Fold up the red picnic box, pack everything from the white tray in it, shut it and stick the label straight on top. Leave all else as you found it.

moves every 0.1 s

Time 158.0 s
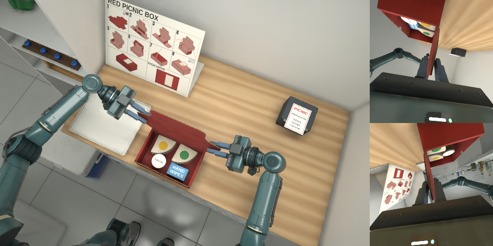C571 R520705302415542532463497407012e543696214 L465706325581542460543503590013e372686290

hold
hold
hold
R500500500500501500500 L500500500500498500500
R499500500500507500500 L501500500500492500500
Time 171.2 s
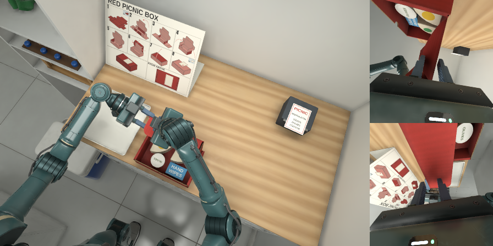C571 R477689316467585541459526413030e527684240 L472706319582542461543500590037e387702280

L470502514
L470505522500500501486
L482513522500501501500
L497521519501502501481
L505525517501502502500
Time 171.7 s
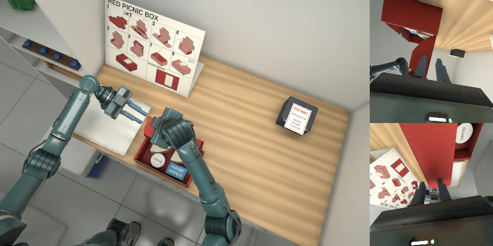C571 R477689316467585540459525412030e527684240 L461710327581543460544500590024e384698283

L506526516501502503481
L507529514501502503500
L512532511501502502500
L521536500502501503500
L530536488502500503500
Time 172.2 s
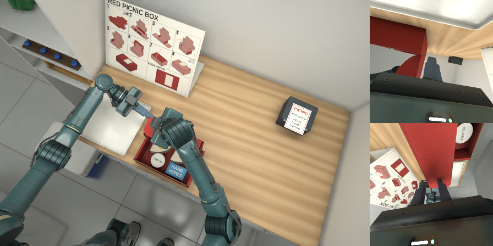C571 R477689316467585540459525412030e527684240 L467727333577548458548500588000e396692288

L538529479
L540518478
L527508486501500501500
L509503495
hold
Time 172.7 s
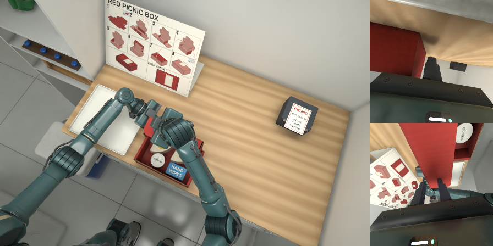C571 R477689316467585540459525413030e527684240 L482736325576550459548500588000e404695284

hold
hold
L500500501
R498505497500500498500 L499500498
R494511488499501496500 L496500493
R491515482498502496504 L495501491
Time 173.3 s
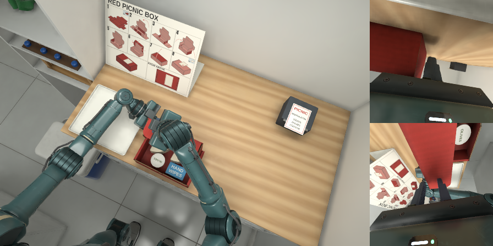C571 R476690313469586540459526413030e527685239 L481736324576550459548500588000e402697283

R490517481499501497500
R490518481501500498500
R490519481502500499500
R491520483503500498500e505515485
R492523485504500498500e505514484
